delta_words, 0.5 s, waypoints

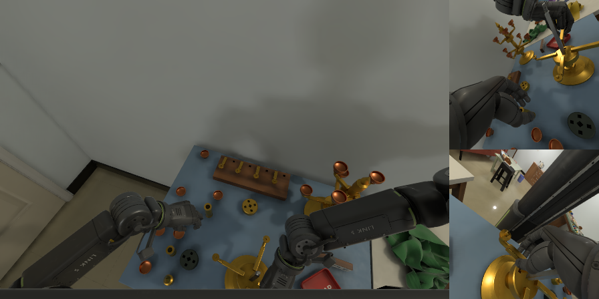R 128 645 20, -3 100 1, -45 0 -89, 8, tips 12 30 104, 20 50 105, 5 50 105, -8 35 47, -18 35 43. L -99 609 167, 0 100 0, -94 0 -34, 18, tips 12 -24 105, 20 -55 106, 5 -54 106, -9 -34 55, -18 -33 50. Base. Head 0 54. Camera 791, 0 81 58, 100 0 0

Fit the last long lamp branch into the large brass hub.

R right 1 down 4 away 1 ccw 2 tipleft 1 close 8t501511496i499495498m500494498r500499501l500500500 L right 0 open 1t500501500i500500500m500500500r500500499l501500500 B500500500 E501500
